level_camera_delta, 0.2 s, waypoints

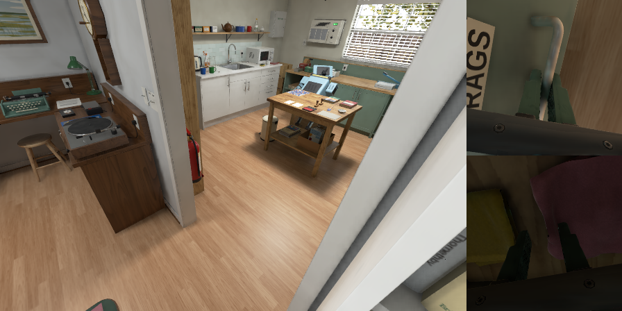R 1605 1405 3659, -8 99 9, 67 13 -73, 33. L 1446 1420 3562, 72 66 19, -52 71 -48, 10. Base. Camera 1604, 2 57 82, 100 -3 0

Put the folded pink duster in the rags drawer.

R500496499500500501500 L497497494499500500490
